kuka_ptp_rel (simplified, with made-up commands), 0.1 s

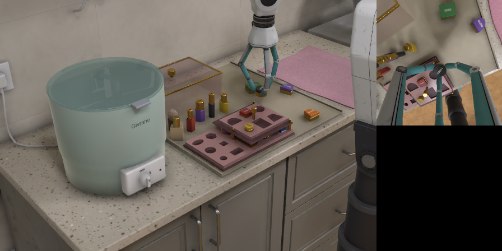R joints 70 53 -75 107 -103 92 32, 458 -192 102, 1 0 -100, -93 -36 -1, 31, tips 0 -21 199, 20 12 199, -18 10 199. Torso joints 434. Base. Camera -387 1062 879, 58 -63 -51, -75 -66 -4

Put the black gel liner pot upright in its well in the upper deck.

PTP_REL {A1 -0.42, A2 -0.83, A3 -0.27, A4 0.31, A5 -0.58, A6 -0.15, A7 1.11}
GRIP(16.0)
